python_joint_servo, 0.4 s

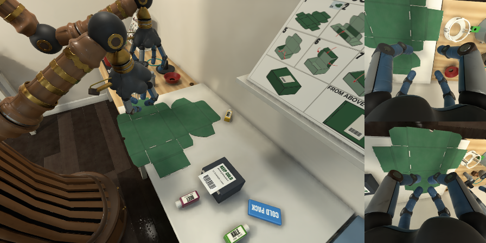R joints 31 -8 -32 128 10 -107 -41, 515 -150 252, 24 24 -94, 66 67 34, 30, tips 0 -28 177, 22 0 176, 0 22 176, -22 0 176. L joints 3 23 -20 94 9 -115 -25, 667 113 243, 0 0 -100, -71 70 0, 90, tips 0 55 179, 54 0 178, 0 -54 178, -54 0 178. Torso joints 608. Base. Camera 363 -659 651, 40 60 -70, 85 -53 3
right.servo_j([0.533, -0.132, -0.553, 2.239, 0.176, -1.867, -0.709])
right.gripper.move(0.030)
right.move_thumb(0.000, -0.028, 0.177)
right.move_index(0.022, 0.000, 0.176)
right.move_middle(0.000, 0.022, 0.176)
right.move_ring(-0.022, 0.000, 0.176)
left.servo_j([0.051, 0.404, -0.353, 1.632, 0.149, -2.007, -0.442])
left.gripper.move(0.090)
left.move_thumb(0.000, 0.055, 0.179)
left.move_index(0.054, 0.000, 0.178)
left.move_middle(0.000, -0.054, 0.178)
left.move_ring(-0.054, 0.000, 0.178)
torso.move(0.608)
base.move(0.000, 0.000, 0.000)

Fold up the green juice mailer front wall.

right.servo_j([0.534, -0.138, -0.550, 2.246, 0.175, -1.868, -0.713])
right.gripper.move(0.039)
right.move_thumb(0.000, -0.030, 0.179)
right.move_index(0.030, 0.000, 0.179)
right.move_middle(0.000, 0.030, 0.179)
right.move_ring(-0.030, 0.000, 0.179)
left.servo_j([0.050, 0.400, -0.354, 1.641, 0.147, -2.010, -0.440])
left.move_thumb(0.000, 0.055, 0.178)
left.move_index(0.055, 0.000, 0.179)
left.move_middle(0.000, -0.055, 0.179)
left.move_ring(-0.055, 0.000, 0.179)
base.move(-0.006, -0.003, -0.007)
